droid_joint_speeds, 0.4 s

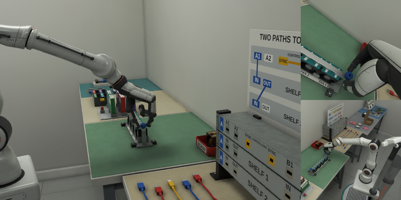R joints 11 -1 117 -8 29 -6, 618 -88 102, 4 0 -100, 98 -21 4, 14, tips 20 41 177, 23 90 178, 9 63 99, -14 59 88, -31 58 80. Torso joints 407. Base. Camera 120 -1239 530, 41 88 -25, 90 -43 -4

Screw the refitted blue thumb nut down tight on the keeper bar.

[0.00, 0.00, 0.00, 0.00, 0.00, 0.00, 1.00, -0.038, 0.027, -0.001, 0.039, -0.024, -0.001, 0.000, 0.000, 0.000, 0.000, 0.000, 0.000, 0.000, 0.000, 0.000, 0.000, 0.000, 0.000, 0.000]
